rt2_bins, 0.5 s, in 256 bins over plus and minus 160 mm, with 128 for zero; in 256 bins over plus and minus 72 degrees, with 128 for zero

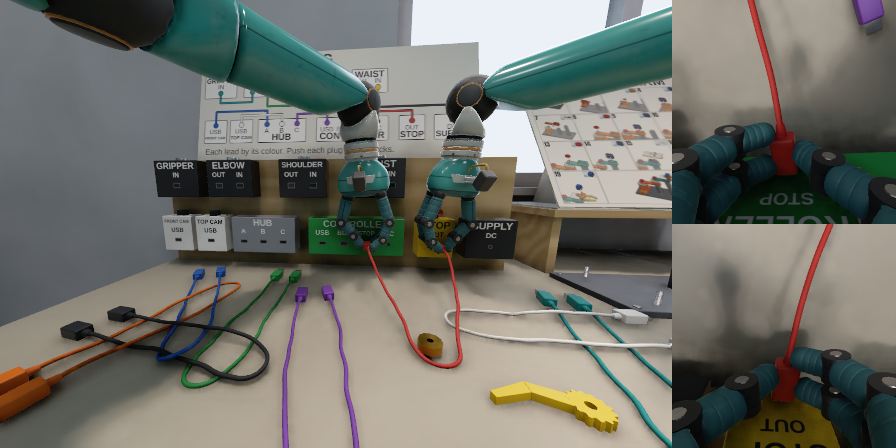R 545 -270 71, 10 6 -99, 5 100 7, 7, tips 0 -12 145, 12 12 146, -12 13 147. L 582 -139 71, 5 -10 -99, 40 91 -7, 9, tips 0 13 145, 12 -14 146, -12 -12 146. Base. Head -9 9. Camera 185 -14 170, 97 -16 -16, -16 -99 0

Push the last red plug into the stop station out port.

0 128 128 127 128 129 128 255 128 128 128 128 128 128 128 128 128 127 128 128 129 129 128 255 128 127 127 128 128 128 128 128 128 128 128 128 128 128
